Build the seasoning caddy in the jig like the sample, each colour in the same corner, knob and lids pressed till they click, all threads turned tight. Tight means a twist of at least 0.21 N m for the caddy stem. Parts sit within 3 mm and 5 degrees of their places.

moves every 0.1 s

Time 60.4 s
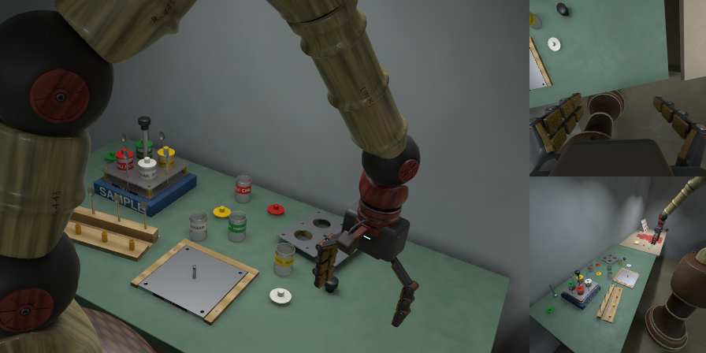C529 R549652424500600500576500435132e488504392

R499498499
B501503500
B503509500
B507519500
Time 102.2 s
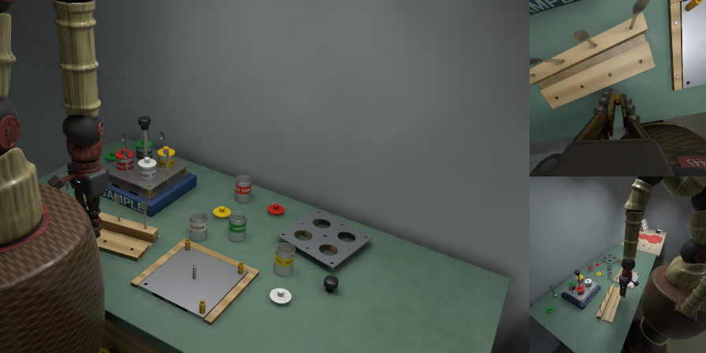C529 R410698525499600500576501435011e408525517

R548496469
R547496469
R547497470
R545500471
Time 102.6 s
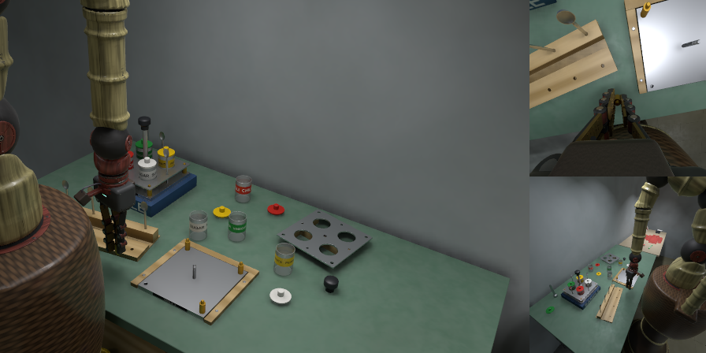C529 R428697512499600501576501435011e424525504

R542503474
R534505478
R526505483
R517503489
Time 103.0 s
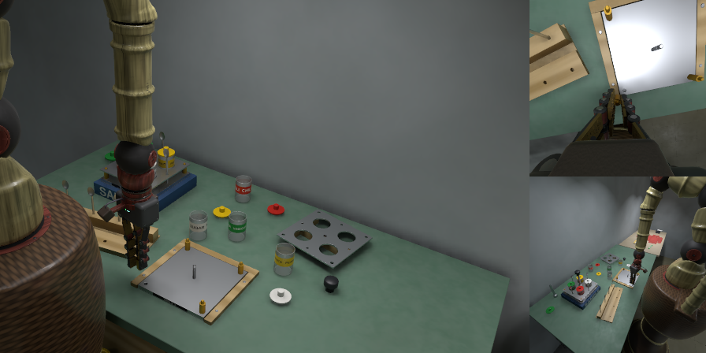C529 R442700502499600501576501435011e435527495

R510502494
R504501497
hold
hold
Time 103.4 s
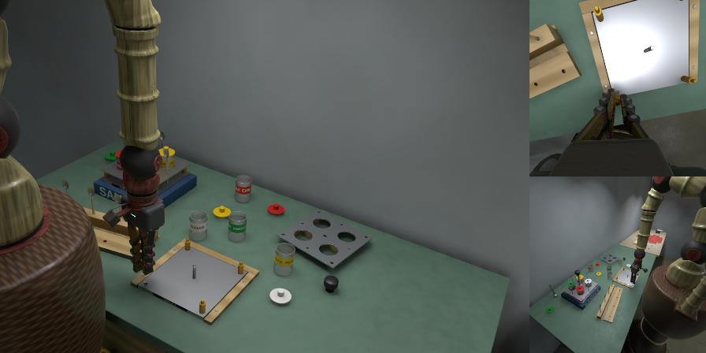C529 R444701500500600500576500435011e436528493

hold
hold
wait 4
R500504498
R500510498
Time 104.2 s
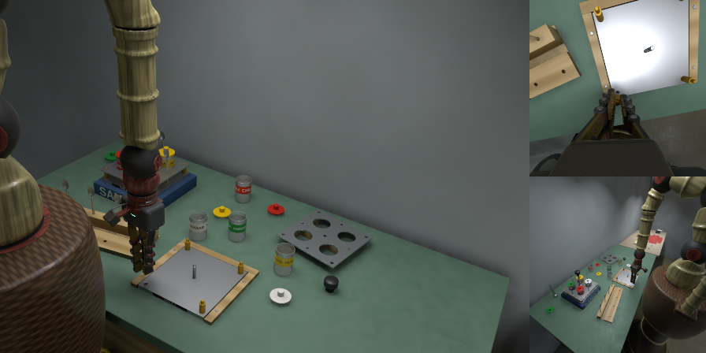C529 R444701500500600500576500435011e436529493

R499513498
R500511499
R500508499
R500506499
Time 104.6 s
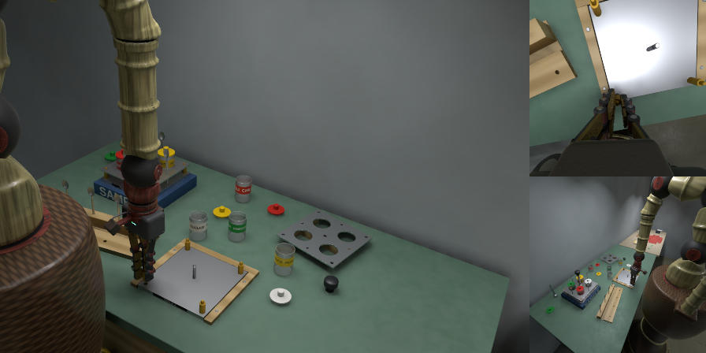C529 R444707500500600500576500435011e436534493

R499505499
R500504499
R499504499
R500503499
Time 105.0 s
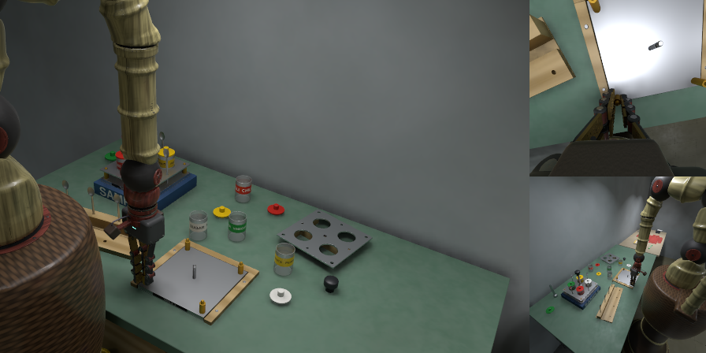C529 R444709500500600500576500435011e436536493

R500502499
R500501499
R500501499
hold
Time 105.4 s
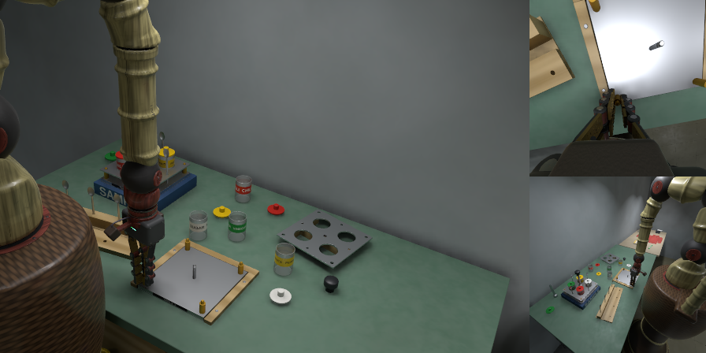C529 R444710500500600500576500435011e436537493

hold
R500501499500500500515
hold
hold
hold
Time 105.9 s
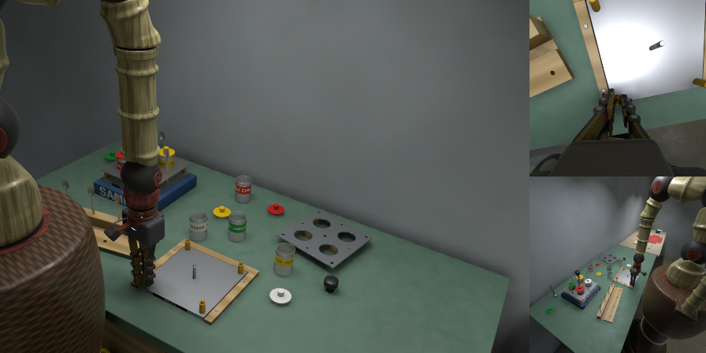C529 R444710500500600500576500435012e436537493

hold
hold
R499494499
R500486499
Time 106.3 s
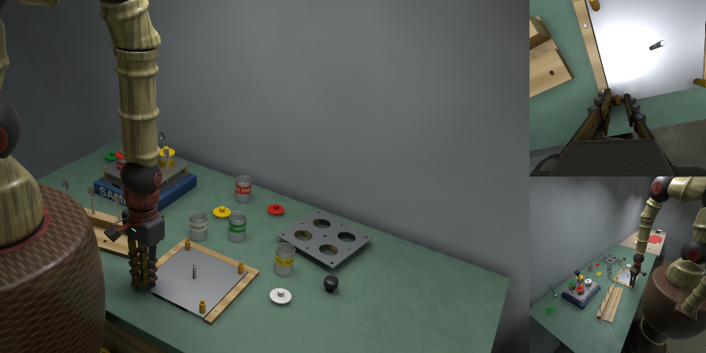C529 R444710500500600500576500435026e436537493

R505480501500499500540
R512477505500498500540
R520479510500496500540
R527482514500495500540
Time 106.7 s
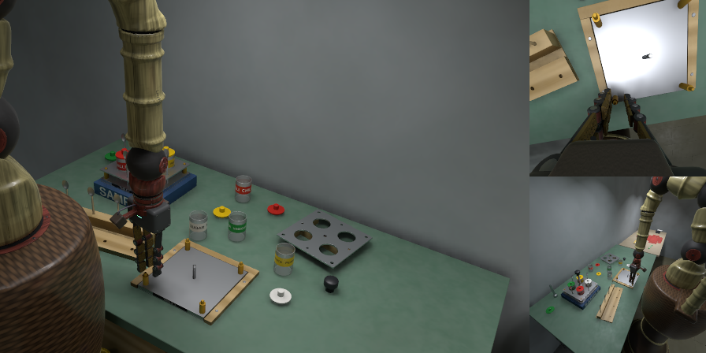C529 R449701502501600501578500437026e440529495

R529485515499494500540
R524490512499496500540
R517494508500497500540
R512497505500497500540
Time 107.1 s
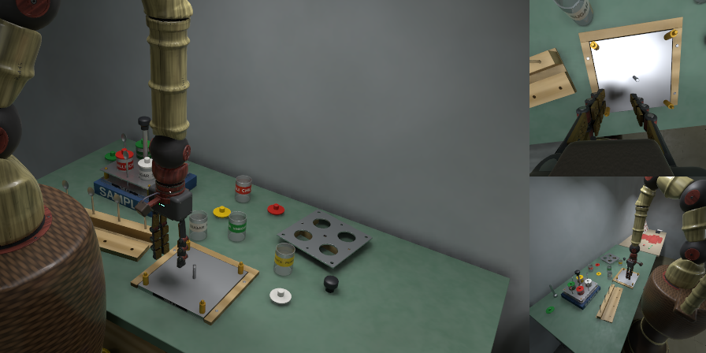C529 R459697507500600500581500442056e449524500

R511497505500497500540
R511497505500498500533
R512498506501498500500
R513497506500498499500
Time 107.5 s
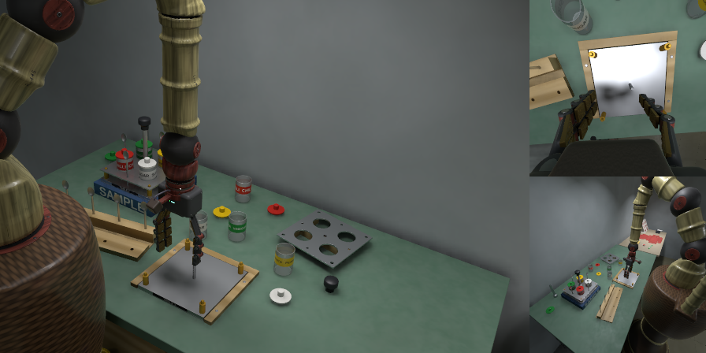C529 R464696510500600500583500445092e455523503

R512497505500498499500
R512497505500498499500
R511498505500497500500
R513498507500497501500
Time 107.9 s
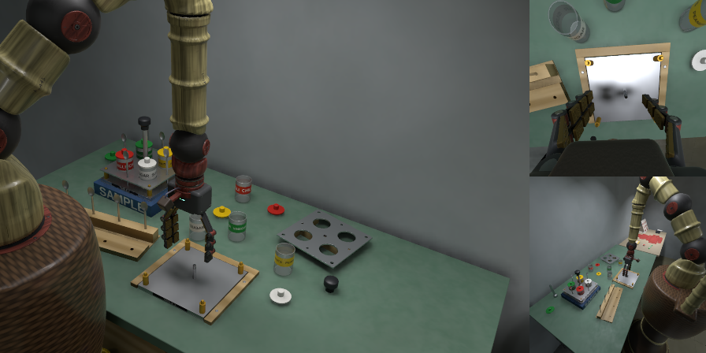C529 R470696512501600500585499448098e458523504

R514498508500497501500
R515497508501497501500
R515496508501497501500
R516496508501497501500
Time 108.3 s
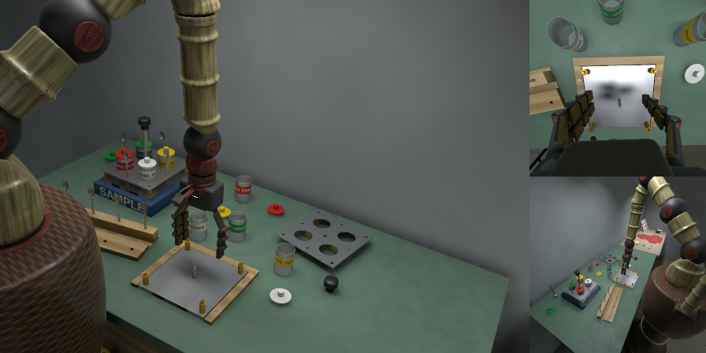C529 R476695515500600500587500451098e459523503

R528496515500495500500
R541495522500492500500
R550494526500491500500
R551494527500491500500
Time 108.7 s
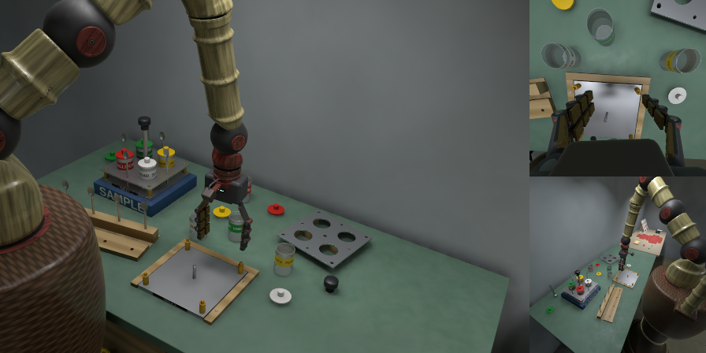C529 R491694522499600500592501460098e462526503

R551494527501490499500
R549495526501490499500
R549497526500491499500
R550498527500491499500
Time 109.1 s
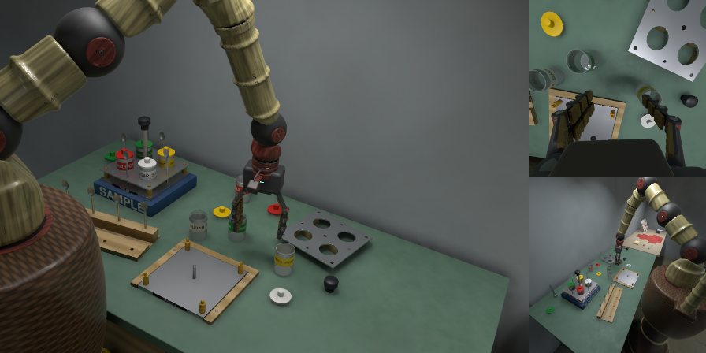C529 R510693531499600500596501471098e468533503

R550500527500491499500
R550502527501491499500
R549503526501491499500
R548504526501490499500
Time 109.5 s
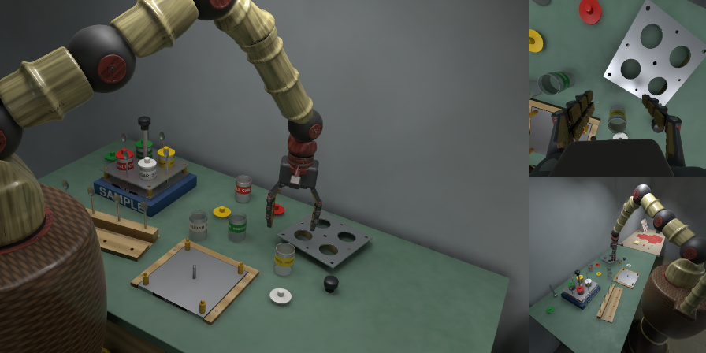C529 R535694542499600500599501486098e475546506

R545507524500490498500
R540512522501491498500
R531514517501492499500
R522512512501494499500
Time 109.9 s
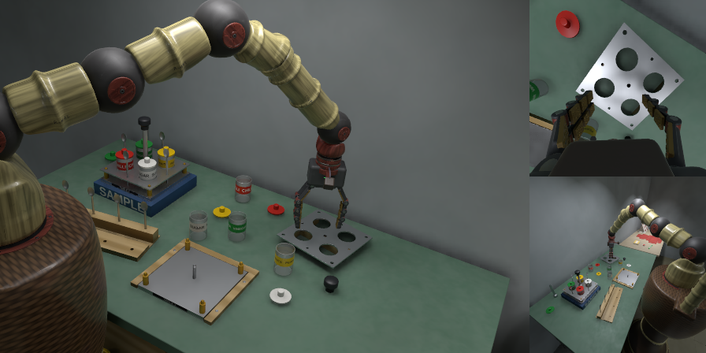C529 R552699550499600500600501499098e481564508

R512509507501496498500
R506506504501497498500
R501503502
hold
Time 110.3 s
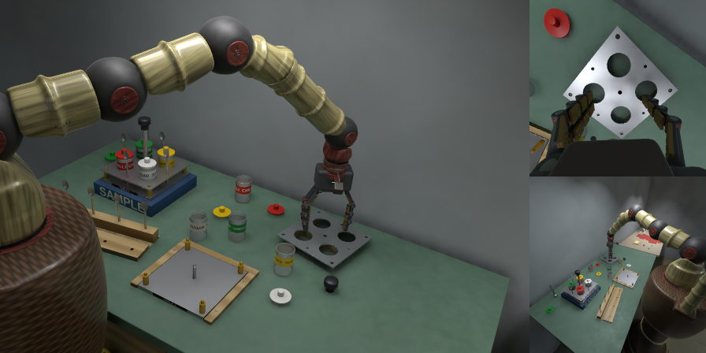C529 R557702552500600500600500504098e483571509

R499498500
hold
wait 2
R497498500
R497497501
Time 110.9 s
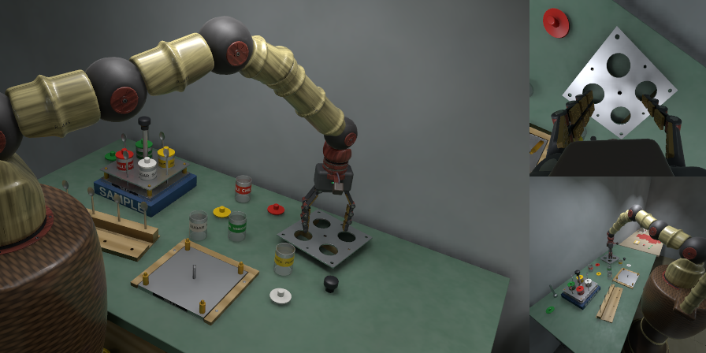C529 R557702553500600500600500504098e483571509

R497497501
hold
hold
hold
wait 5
